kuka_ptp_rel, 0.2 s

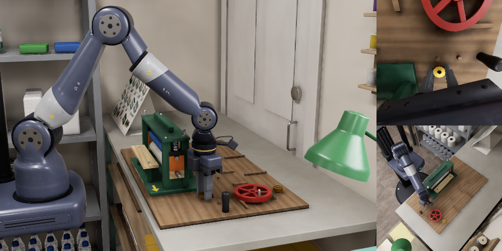R joints 18 42 89 0 49 -32, 496 -137 910, 0 0 -100, 25 -97 0, 27. Torso joints 531. Base. Camera 111 -1284 1415, 28 93 -25, 96 -29 -1

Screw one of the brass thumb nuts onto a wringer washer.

PTP_REL {A1 0.00, A2 -2.63, A3 -0.77, A4 0.00, A5 3.41, A6 0.01}
GRIP(23.4)
